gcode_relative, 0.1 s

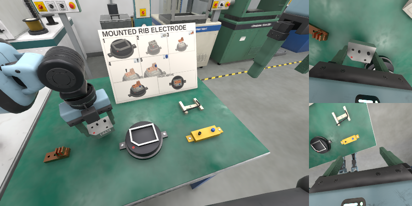R 398 -310 267, 0 0 -100, 0 -100 0, 110. L 450 134 65, 0 0 -100, 42 -91 0, 72. Base. Head -8 46. Camera 215 -12 395, 69 -10 -72, -15 -99 0

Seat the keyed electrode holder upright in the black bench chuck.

T2 G91 G1 X-4.7 Y-18.6 Z6.9 A0.0 B-0.3 C-2.1 S61.8
